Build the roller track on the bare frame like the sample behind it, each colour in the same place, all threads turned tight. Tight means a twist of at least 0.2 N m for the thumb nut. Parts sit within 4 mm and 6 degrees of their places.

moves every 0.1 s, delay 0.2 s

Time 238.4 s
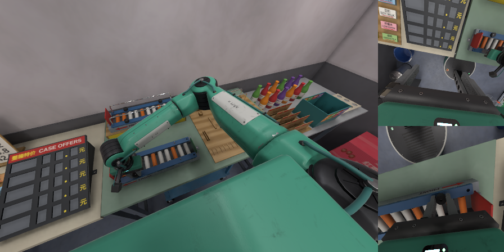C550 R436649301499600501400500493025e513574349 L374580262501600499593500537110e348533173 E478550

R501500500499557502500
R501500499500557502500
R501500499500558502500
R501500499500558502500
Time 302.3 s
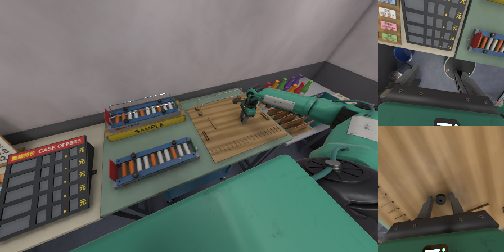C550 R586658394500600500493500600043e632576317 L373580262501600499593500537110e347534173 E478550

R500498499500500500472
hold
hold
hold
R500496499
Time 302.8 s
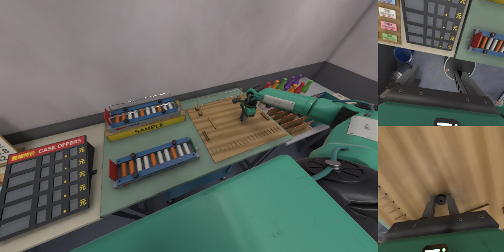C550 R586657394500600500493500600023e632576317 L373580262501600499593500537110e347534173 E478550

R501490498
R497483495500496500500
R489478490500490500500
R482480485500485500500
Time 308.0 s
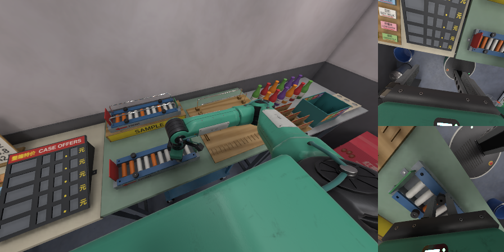C550 R485645320500600501486501401023e574596348 L373581262501600499593500537110e348534173 E478550

hold
hold
R503502499501501500500
R504504499501502501500
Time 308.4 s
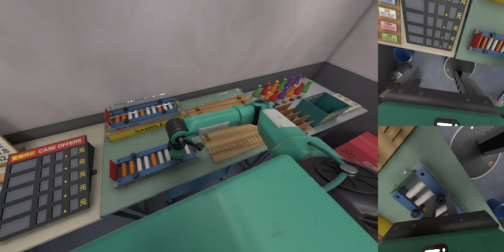C550 R485645320500600501486500401023e574596348 L373581262501600499593500537110e348534173 E478550

R504505499
R503506500
R502506500
R501505500
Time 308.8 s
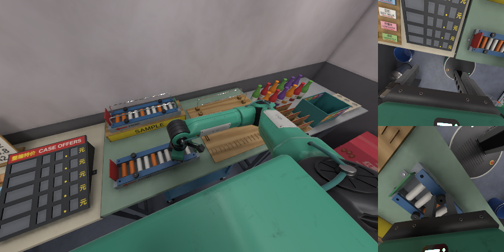C550 R486647320499600501484501401023e575597348 L373580262501600499593500537110e348534173 E478550

hold
hold
hold
R501502499500522500500
R501502499500544500500
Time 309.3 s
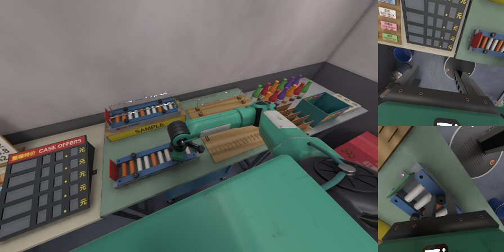C550 R486648320499600501484501401023e575598347 L373581262501600499593500537110e348534173 E478550

R501502500500554500500
R502502500500555501500e501521489
R502502501500555501500
R502502501500556501500
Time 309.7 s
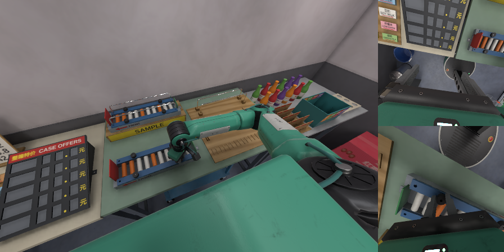C550 R486648320500600501431501427023e575604344 L373581262501600499593500537110e348534173 E478550

R502502501500556501500e501508494
R503502501500556501500
R503502502500555501500e502500500
R504501502500556501500e502501500
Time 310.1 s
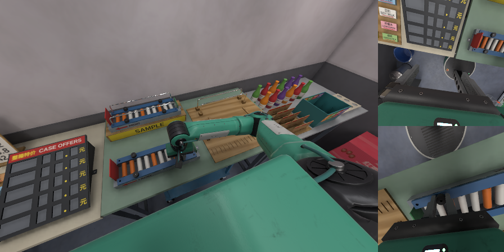C550 R486648320500600501400500498023e575610341 L373581262501600499593500537110e348534173 E478550

R504501502500556501500e503497501
R505501501500555501500e503502498
R505501501500555501500e503498500
R506501501500556500500e502502498
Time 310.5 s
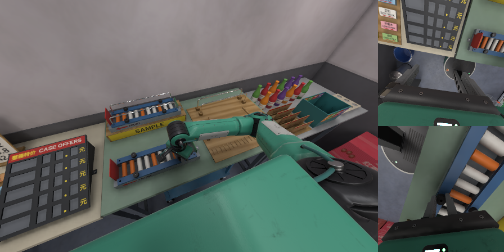C550 R486648320499600501428499570023e576609342 L374581262501600499593499537110e349534173 E478550

R506501500500556500500e501498500
R506501500500555500500e501502499
R506502499500555500500e501499501
R506502499500555499500e500504498
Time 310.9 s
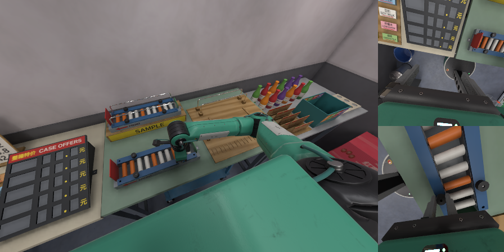C550 R486648320498600501500499600023e576609341 L374581262501600499593499537110e349534173 E478550

R506502498499555499500e501499500
R506501498499555500500e501499500
R506501497499555500500e501497502
R506501497499556500500e501502499
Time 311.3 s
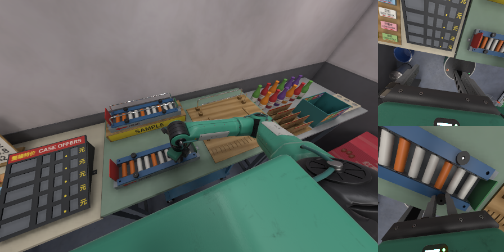C550 R486648320498600502571500571023e576609341 L374581261501600499593500537110e349534173 E478550

R505501497498555500500e501500500
R505501497498555501500e502502498
R504501497499555501500e501500500
R504501497499555501500e500506496
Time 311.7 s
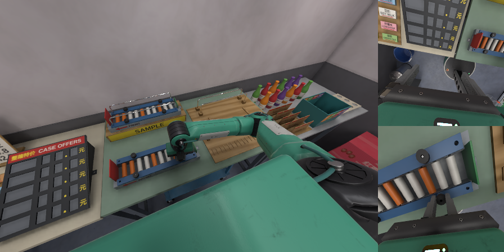C550 R486648321499600502600501499023e576609341 L374580261501600499593499537110e348534172 E478550

R503501497499555501500e500514491
R503501497499551501500
R502501497499533501500
R502501497499509501510
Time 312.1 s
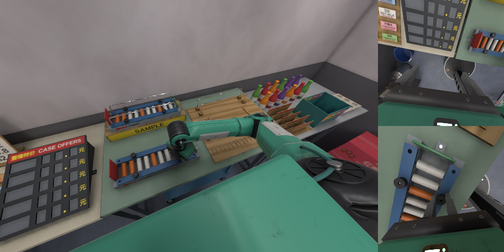C550 R486648320500600502570502428023e575613339 L373580261501600499593500537110e348534172 E478550

R502501498499479501509
R501500499500456500500
R501499500500446500500
R501499500500443500500
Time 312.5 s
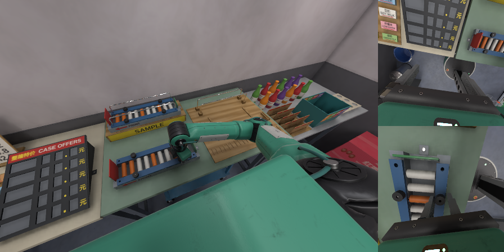C550 R486649320499600501571501430032e575612340 L373580262501600499593500537110e348534173 E478550

R501499499500442500500e500477513
R501499499501442499500
R501499500501443499500
R501499500500443500500
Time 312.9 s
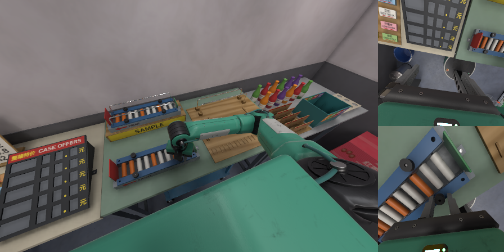C550 R486649320499600501600501505032e575603345 L373580262501600499593500537110e348534173 E478550

R502499500500443500500
R502500499500443499500
R501500499500442499500
R501499499500442499500e496481508
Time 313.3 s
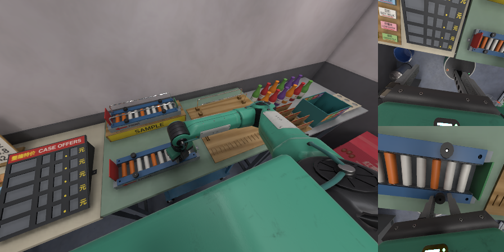C550 R486649320499600502564499577032e575596348 L373580262501600499593500537110e348534173 E478550

R501499500500443500500
R501499500500443500500
R502499500500442500500
R501499499500442499500e496481507
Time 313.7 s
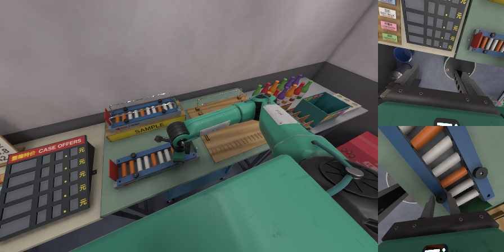C550 R486649320499600502485498599032e574589351 L373580262501600499593500537110e348534173 E478550

R501500499500443499500
R501499500500443499500
R501499500500443500500
R501499499500443500500
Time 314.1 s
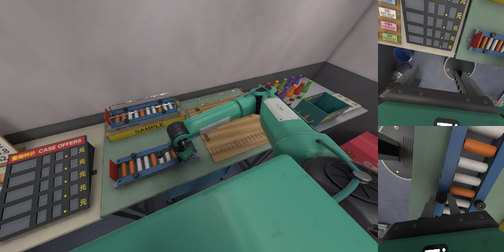C550 R486649320500600501417499555032e572581354 L373581262501600499593500537110e348534173 E478550

R502499499500442499500
R501499499500442499500e494482505
R501500499500443499500
R501499499500443500500
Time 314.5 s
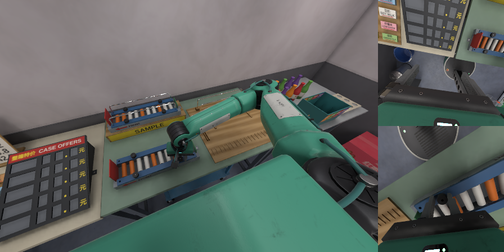C550 R486649320499600501403500475032e570575355 L373581262501600499593500537110e348534173 E478550

R501499500500443500500
R502499500500446500500
R501499500501465500500
hold
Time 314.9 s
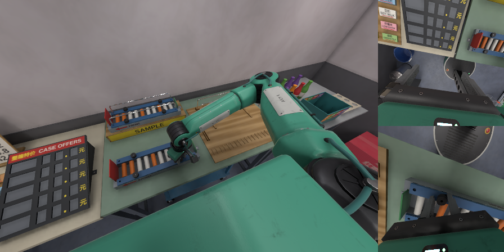C550 R486649320499600501452501412032e568569356 L373580262501600499593500537110e348534173 E478550

R501500499
hold
R502500499500504500483e497498500
R501499500500523500500
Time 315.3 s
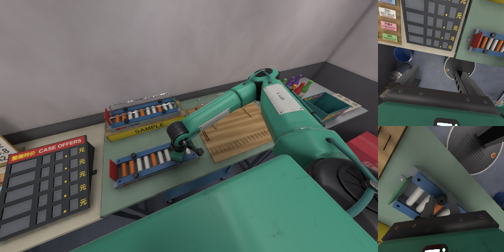C550 R486649320499600502472501404032e568568357 L373581262501600499593500537110e348534173 E478550

R501499500500544500500
R501499501500555501500
R501499501500558501500
R502499502500559501500
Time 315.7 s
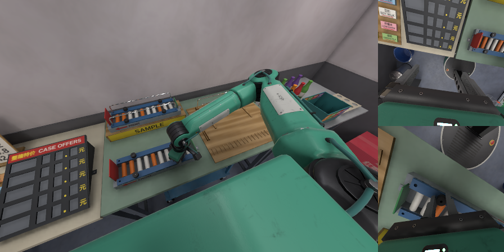C550 R486649320500600502436501423025e569572356 L373580262501600499593499537110e348534173 E478550

R502499502500559501500e508513497
R503499502500559501500
R503499502500558501500
R504499502501558501500
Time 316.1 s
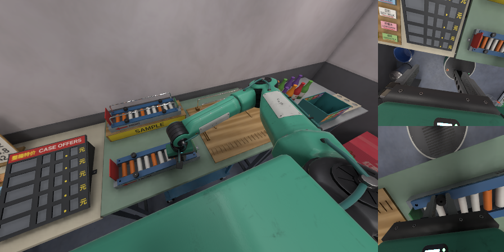C550 R486649319500600501400500497024e571578355 L373581262501600499593499537110e348534173 E478550

R505499502501559501500
R506499502500559500500e506514495
R506499502500558500500e505513495
R506499501501558500500e504514495
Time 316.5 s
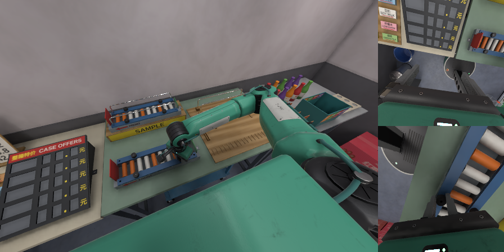C550 R486649319499600501431499572024e574585352 L374581262501600499593499537110e349534173 E478550

R505499500501559500500
R505499499500559500500
R505499499500558500500
R505499499500558500500
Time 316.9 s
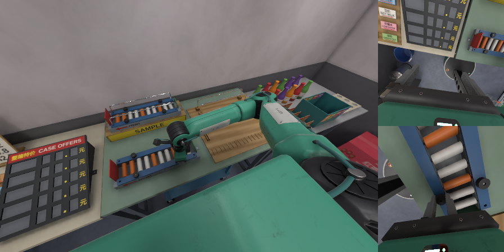C550 R486649320499600501507499600023e575592350 L374580261501600499593499537110e349534172 E478550

R505499499500558500500
R505499499500558500500e503517492
R505499498500558501500e503515492
R504499498500558501500
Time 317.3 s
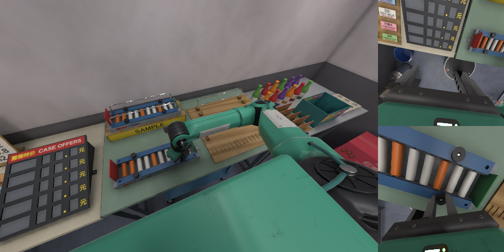C550 R486649320499600502579500562023e576600346 L374580261501600499593499537110e349534172 E478550

R504499498499558501500
R504499498499558501500
R504499498499558501500
R504499498500558501500
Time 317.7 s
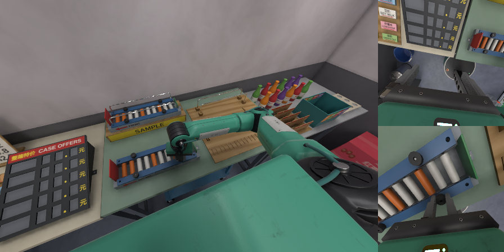C550 R486649320500600502599501483023e576607342 L374581261501600499593500537110e348534172 E478550

R503499498500554501500e501519488
R503499498500535501500
R503499498500510501510
R503499498500480501509
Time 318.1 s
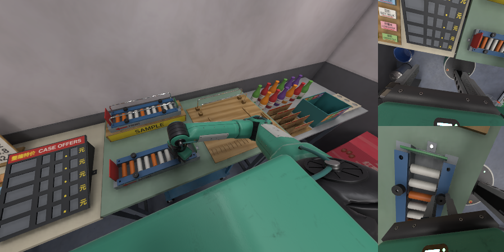C550 R486649320500600501556501417023e575615338 L374580261501600499593500537110e348534172 E478550

R503499498500456500500
R502499500501445500500
R501499500500443499500
R501499499500442499500e499478513
